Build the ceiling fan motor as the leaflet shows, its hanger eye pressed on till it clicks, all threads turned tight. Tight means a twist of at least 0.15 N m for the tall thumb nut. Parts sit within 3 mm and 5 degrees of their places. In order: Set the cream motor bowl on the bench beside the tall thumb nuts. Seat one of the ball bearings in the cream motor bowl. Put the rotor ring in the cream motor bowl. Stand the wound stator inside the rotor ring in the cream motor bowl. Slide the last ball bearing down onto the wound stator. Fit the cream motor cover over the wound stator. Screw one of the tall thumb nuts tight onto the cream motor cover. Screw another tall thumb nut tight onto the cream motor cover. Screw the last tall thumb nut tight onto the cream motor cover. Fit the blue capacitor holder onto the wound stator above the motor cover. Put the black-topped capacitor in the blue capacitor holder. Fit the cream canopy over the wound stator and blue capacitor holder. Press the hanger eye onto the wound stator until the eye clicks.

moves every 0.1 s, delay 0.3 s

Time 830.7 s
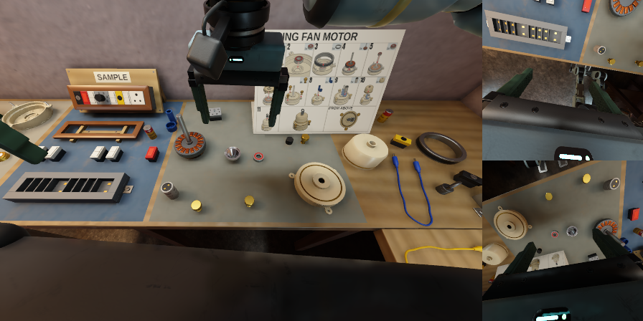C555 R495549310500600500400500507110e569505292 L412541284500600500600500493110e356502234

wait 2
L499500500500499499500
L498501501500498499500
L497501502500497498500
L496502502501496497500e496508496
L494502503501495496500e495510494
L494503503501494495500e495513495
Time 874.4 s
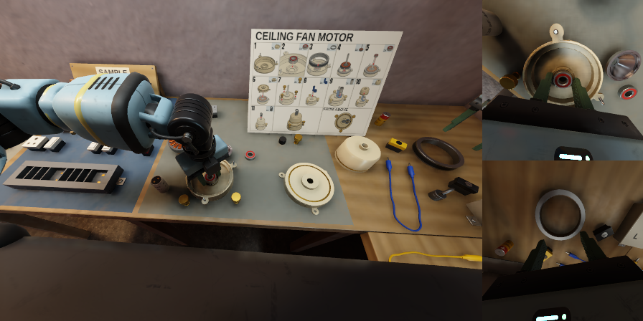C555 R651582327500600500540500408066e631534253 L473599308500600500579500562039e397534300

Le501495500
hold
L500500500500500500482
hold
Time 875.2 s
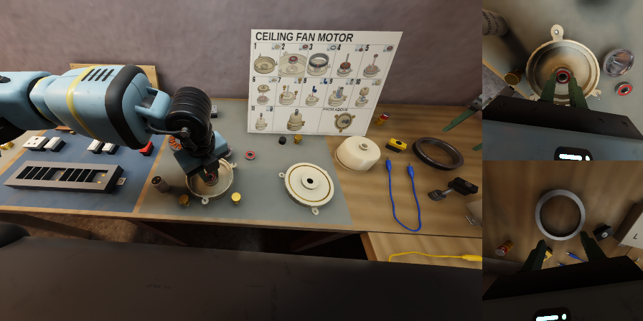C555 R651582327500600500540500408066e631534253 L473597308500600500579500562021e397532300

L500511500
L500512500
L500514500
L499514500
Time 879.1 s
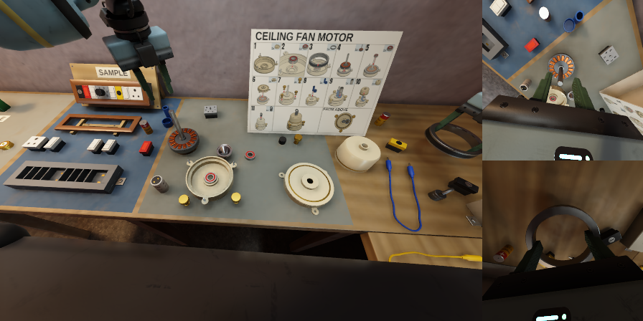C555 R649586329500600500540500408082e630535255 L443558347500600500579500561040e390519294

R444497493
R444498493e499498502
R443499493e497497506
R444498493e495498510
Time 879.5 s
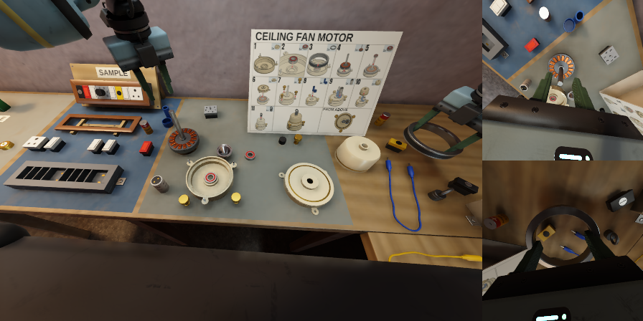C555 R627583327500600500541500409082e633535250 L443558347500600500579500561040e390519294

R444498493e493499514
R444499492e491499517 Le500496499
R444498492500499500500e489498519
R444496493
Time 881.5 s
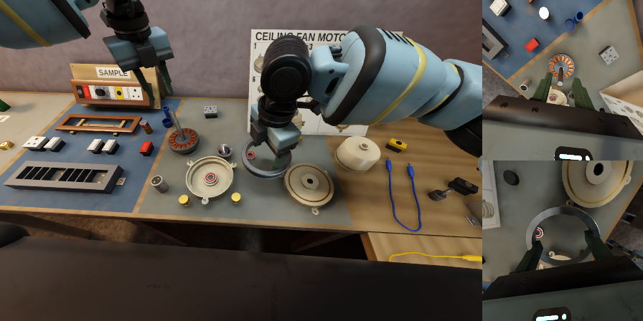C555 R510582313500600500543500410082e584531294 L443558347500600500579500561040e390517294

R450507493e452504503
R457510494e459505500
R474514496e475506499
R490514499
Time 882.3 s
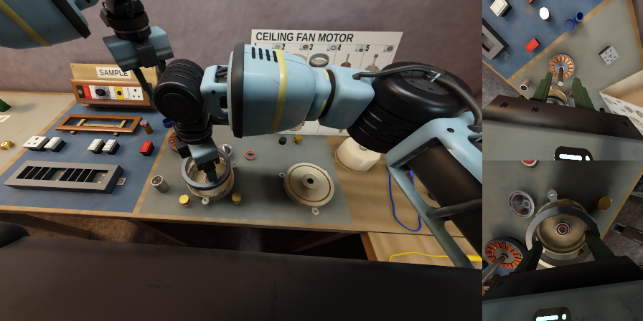C555 R474589308500600500543500410082e550534298 L443558347500600500579500561040e390518294

hold
R501505501
R501512501
R501514500
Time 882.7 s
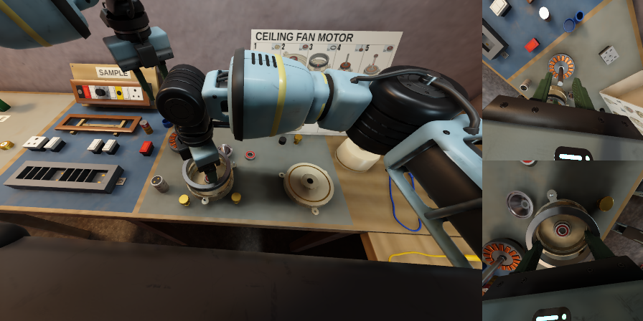C555 R474589308500600500543500410082e550534298 L443558347500600500579500561040e390518294

R501511500
R500509500 L500500500
R500508500
R500507500
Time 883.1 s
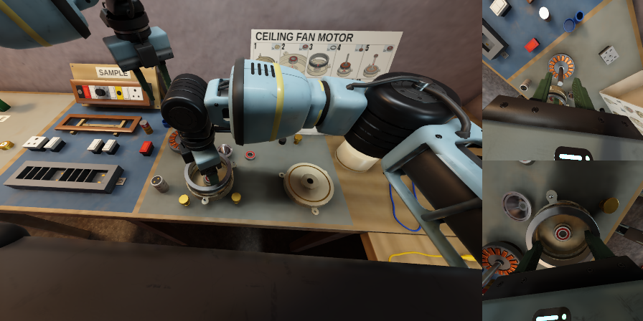C555 R474594309500600500543500410082e551537298 L443558347500600500579500561040e390518294

R500506500
hold
hold
R500499499500500500490
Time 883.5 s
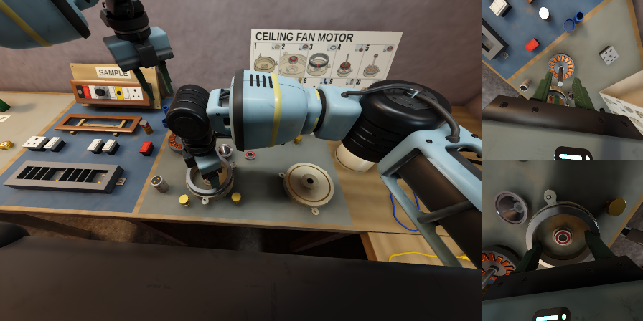C555 R474598309500600500544500410082e551539298 L443558347500600500579500561040e390518294

R500499499500500500490
R500499499500500500490
R500500500500500500496
hold
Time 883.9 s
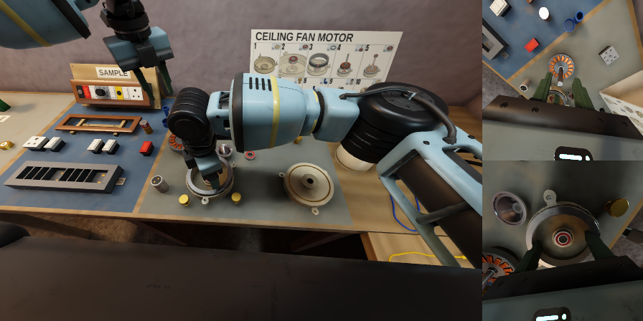C555 R474599309500600500543500410079e550540298 L443558347500600500579500561040e390518294

hold
hold
hold
hold
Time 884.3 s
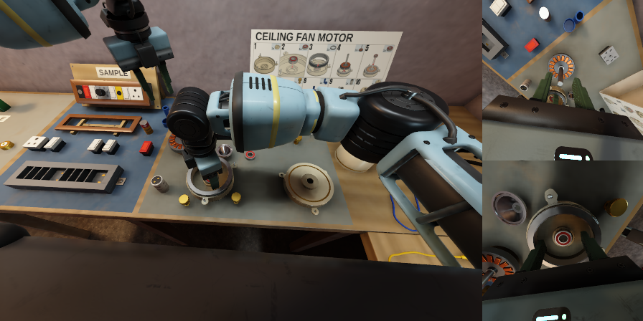C555 R474599309500600500543500410068e550540298 L443558347500600500579500561040e390518294

R500492500
R500482500
R501469500500499500500
R504461502500498499500e502478500
R515460507501493498500e508475500
R526465512502487496500e518476499
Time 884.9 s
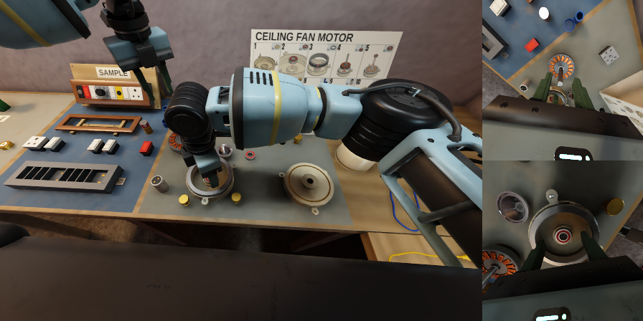C555 R474595309500600500543500410068e550538298 L443558347500600500579500561040e390518294

R532471515503483496500
R533476516503482496500
R533479517504483495500
R533479517504483495500
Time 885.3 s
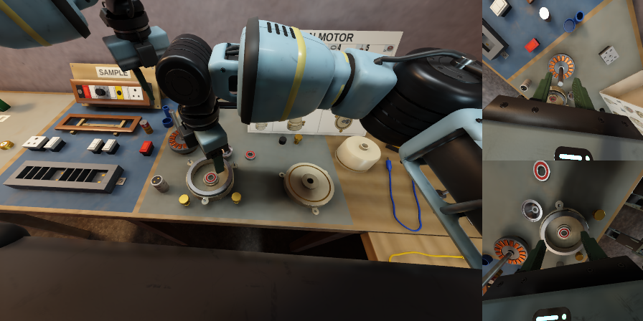C555 R480579311503600502553500415068e555528298 L443558347500600500579500561040e390518294

R533480517504482496500
R534480517505482497500
R533481517505482497500e527488493
R533480517505483497500e526488492
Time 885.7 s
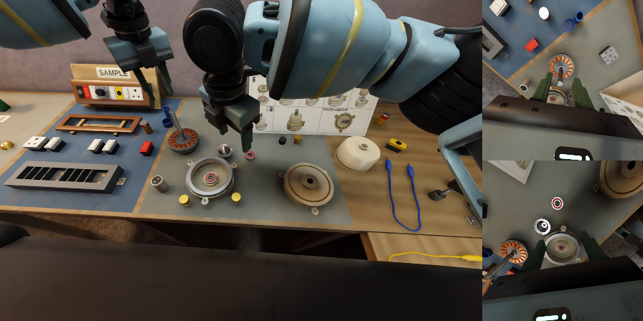C555 R494569318508599508573500431068e565523297 L443559347500600500579500561040e390518294

R532480516505483497500e526489491
R530481516505484498500
R523486512504487498500
R516491509503491499500
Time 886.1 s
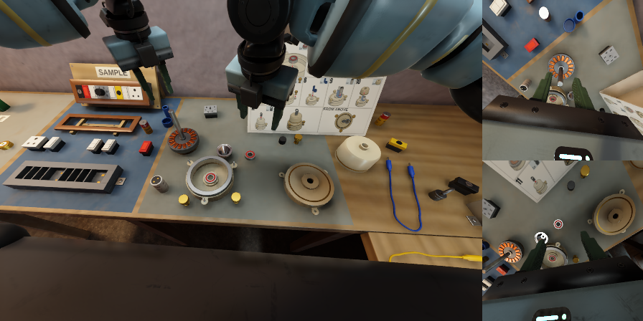C555 R509560325509598517588500453068e577518294 L443558347500600500579500561040e390517294

R507495505
hold
hold
hold
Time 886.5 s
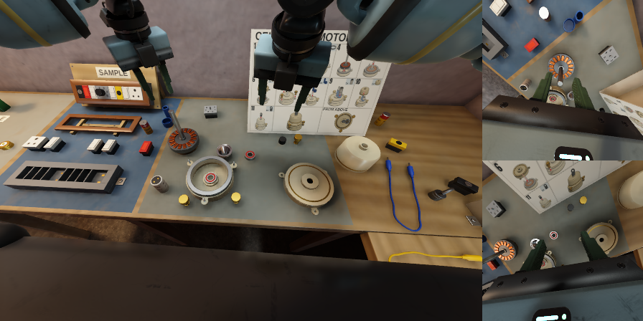C555 R519554330507597525596500471068e586516291 L443558347500600500579500561040e390518294

L505504495
L510509489
L512515487
L511519488
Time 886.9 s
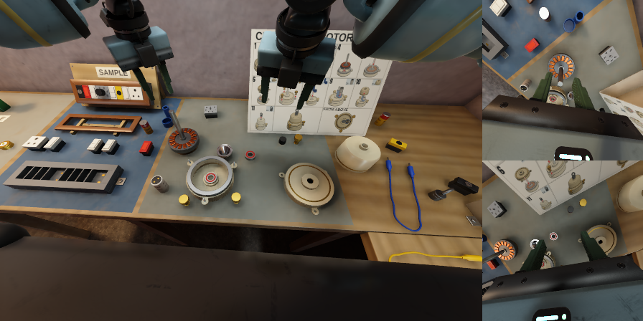C555 R520554331507597525596500472068e586516291 L443558347500600500579500561040e390518294

L507522492
L502522497
L500519499
L500513500
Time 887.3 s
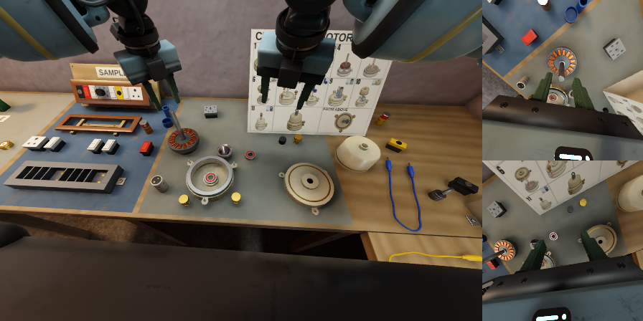C555 R519554331507597525596500472068e586516291 L448564342499600500579500561040e389520294

L500507500
L500502500
hold
L500499500500500500460
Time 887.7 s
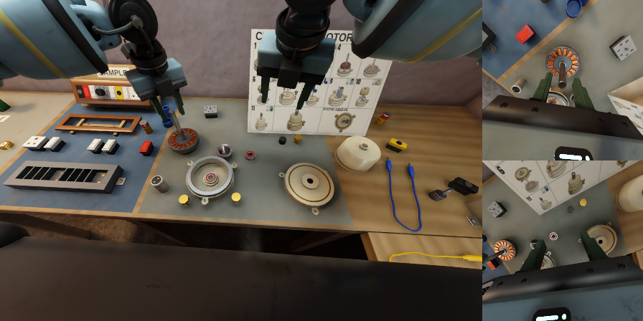C555 R519554331507597525596500472068e586516291 L448572342499600500579500561040e388524294

hold
hold
hold
R501500500
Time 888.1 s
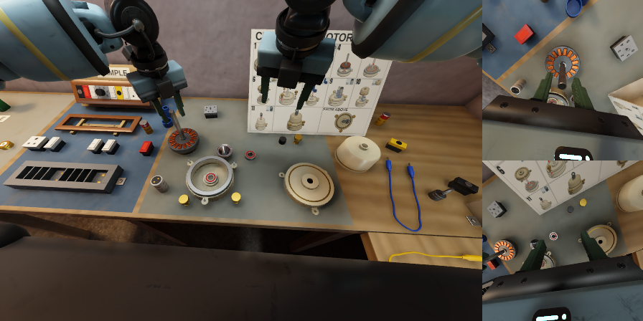C555 R519554331507597525596500472068e586516291 L448572342499600500579500561031e388524294

hold
hold
hold
R498506499501494499482 L501491501
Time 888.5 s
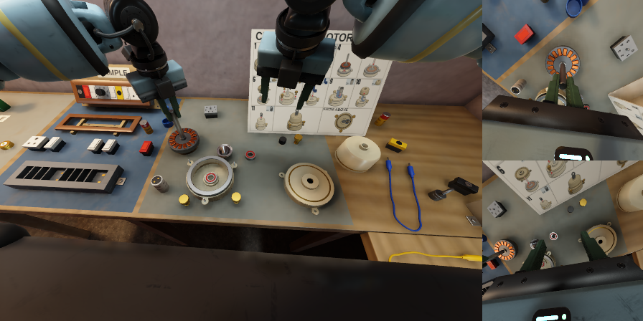C555 R520554331507597525596500472068e586516291 L448572342500600500579500561014e388524294

R496512498503488499500 L501481501
R493518497505481499500 L501464501
R492522495507476500500 L503449498
R491525493508474500500 L512452486501500499500
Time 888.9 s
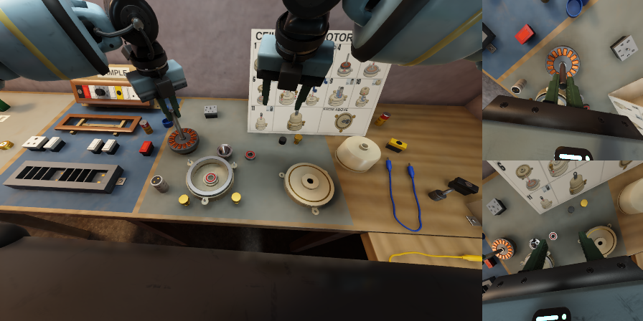C555 R519556330506596526597500477054e587516290 L448571341499600499579501561014e388524294

R490526493507473501500 L521465474e504481497
R489525494507473502500 L529480463e505484498
R489525494507474502500 L532487459e507488500
R489525493507474503500e515518494 L535492456e510492503
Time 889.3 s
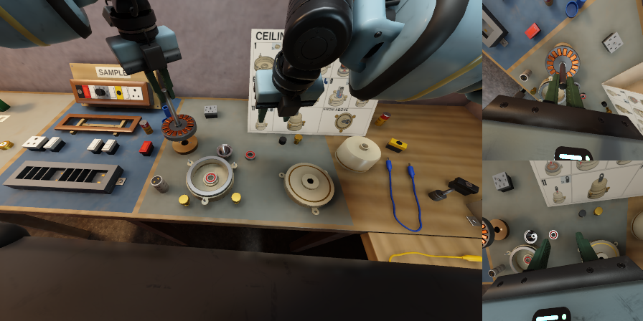C555 R515565329496593536599500512050e591522290 L451555338500600500579500561014e390517294

R490524493506475503500 L534495456e513491504
R492518494505480503500 L532501458e514493505
R494513496503486503500 L527507464e514495505
R497506498502493502500 L517512477e509499504
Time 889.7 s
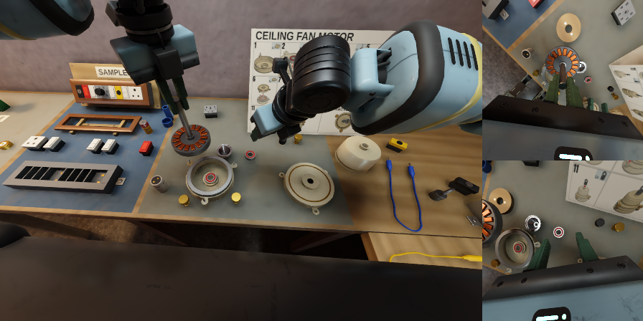C555 R510576326477589540587500550050e597530288 L465551320500600500579500561014e393512294

R499502499 L507512491e503503503
R500500499500500500500 L501507499e500502501
R500500500 L500500500
hold
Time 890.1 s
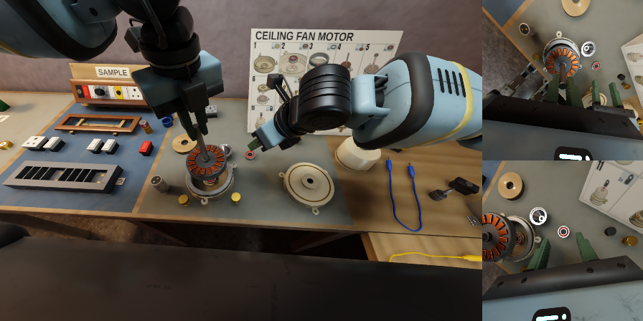C555 R508581325468586539577500564050e600535286 L474556308500600500579500561014e398510296

hold
L498503498
L496509497
L497514497
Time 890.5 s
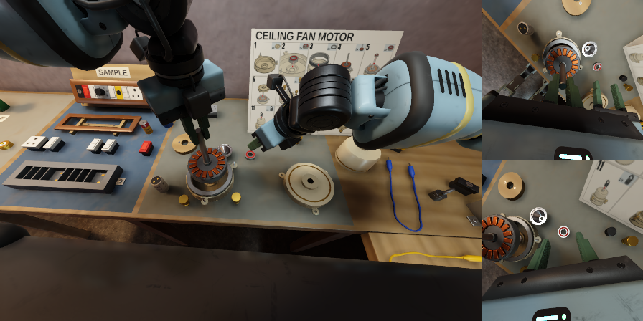C555 R508581325468586539577500564050e601535286 L474558308499600500579501561014e399511297

L499513498
L500510499
L500507499
L500507500
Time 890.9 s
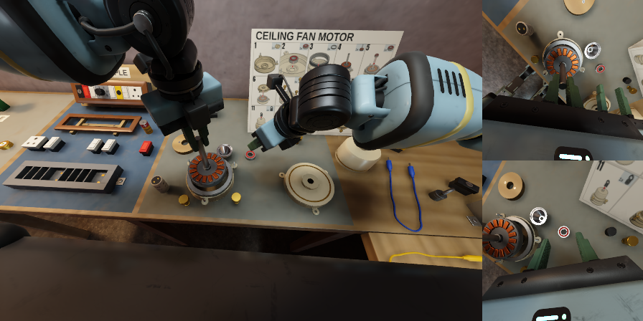C555 R508581325468586539577500564050e601535286 L473563307499600500579500561014e398514297

L500509499
L500508499
L500505499
L500500499e499500500
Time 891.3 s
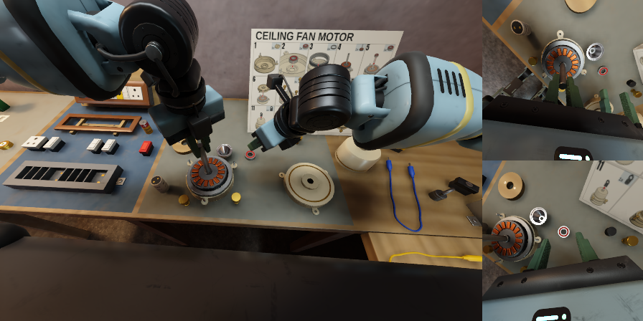C555 R508581325468586539577500564050e601535286 L473569307499600500579500562014e397517297

Le499497499
hold
hold
L500498499
